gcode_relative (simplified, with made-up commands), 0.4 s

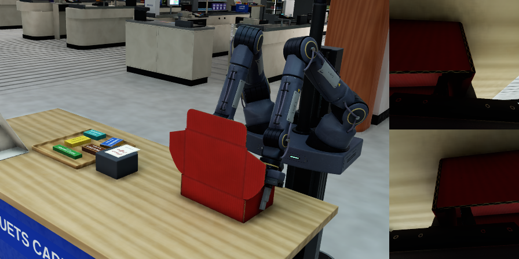R 514 -149 26, 45 -4 -89, 9 100 0, 22. L 539 98 30, 47 6 -88, 8 99 11, 20. Base. Camera 1685 635 702, -77 -54 -32, -59 81 5

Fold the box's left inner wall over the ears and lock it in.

T1 G91 G1 X0.1 Y0.3 Z0.0 A0.0 B0.0 C0.0 S21.6
T2 G91 G1 X0.1 Y4.3 Z0.4 A-1.8 B0.2 C0.0 S9.2
